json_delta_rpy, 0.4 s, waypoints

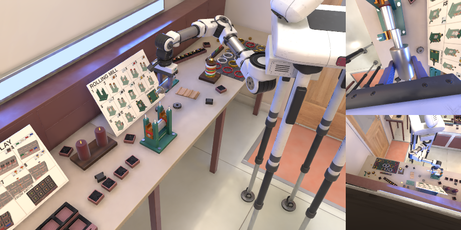R 673 21 257, 0 -1 -100, 94 -34 0, 42. Base. Camera 380 1172 1110, 16 -73 -66, -98 -22 0

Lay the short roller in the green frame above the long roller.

{"arm": {"position": {"x": 9.2, "y": 107.3, "z": -5.8}, "rotation": {"roll": 0.1, "pitch": -0.3, "yaw": -2.2}, "grip": 0.29}, "base": {"forward": 0.1, "left": -0.2, "turn_left": 0.0}}
